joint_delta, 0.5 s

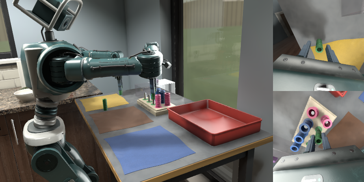R joints 89 30 -84 94 -90 96 -71, 476 -104 108, 0 0 -100, -71 -71 0, 22. L joints 84 61 -88 111 85 -88 25, 426 273 50, 1 0 -100, -43 -90 -1, 51. Torso joints 416. Base. Camera -12 -1052 406, 37 89 -27, 91 -40 -6

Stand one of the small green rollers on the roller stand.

R476502486502478475498497 B500500500
